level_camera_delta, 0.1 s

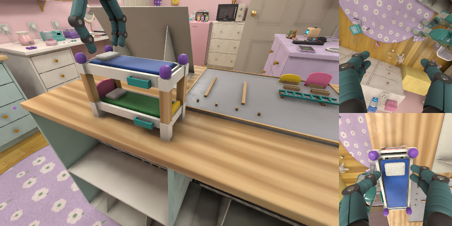R -152 65 384, 0 100 1, 43 -1 90, 64, tips 0 -41 145, 12 40 147, -12 40 147. L -409 -39 -232, 0 100 0, 100 0 -7, 112, tips 0 66 145, 12 -64 147, -12 -64 147. Base. Head -46 35. Camera 1058, 0 57 82, 100 0 0

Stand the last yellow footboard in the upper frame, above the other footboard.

R500496499500500500501t500499500i500501500m500500500 L500500500500500500501t500500500i500499500m500499500 B500500500
